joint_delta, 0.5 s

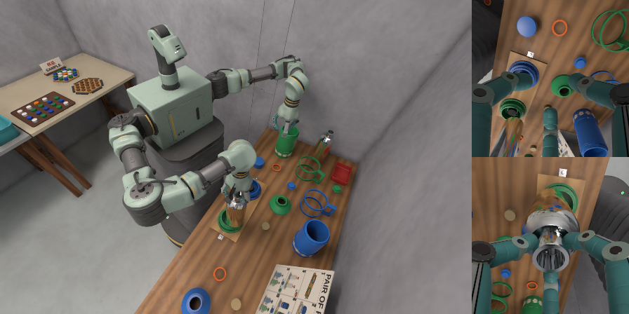R joints 102 21 -92 107 -114 108 59, 443 -44 304, 1 0 -100, -99 14 -1, 33, tips 0 -24 146, 22 12 146, -21 13 146. L joints 100 68 -79 125 -123 131 78, 370 330 344, 0 -1 -100, 40 92 -1, 46, tips 0 31 147, 27 -16 147, -27 -15 147. Torso joints 426. Base. Camera 698 -355 1025, -42 47 -78, 71 70 4

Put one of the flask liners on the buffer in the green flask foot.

R474506502561484489562485t500519490i474487485m525484485 L500500500501500500500499i500500500m500500500 B500500500
